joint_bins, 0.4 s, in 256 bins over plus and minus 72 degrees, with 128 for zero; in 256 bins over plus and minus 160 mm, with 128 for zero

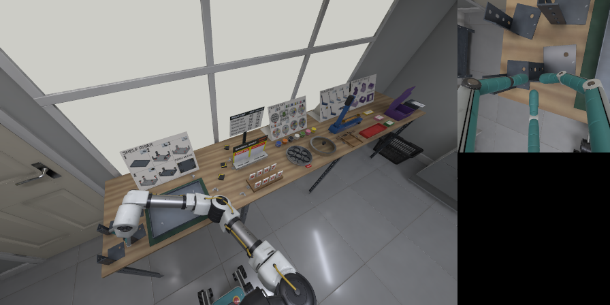R joints 86 -9 -62 71 -117 85 5, 569 335 119, 20 42 -88, -37 -80 -47, 20, tips 0 -17 200, 14 9 200, -14 9 200. Torso joints 238. Base. Camera 176 -36 956, 59 -29 -75, -44 -90 0

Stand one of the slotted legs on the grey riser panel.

122 129 127 130 124 125 127 30 128 128 128 128 128 128 128 128 128 129 128 128 128
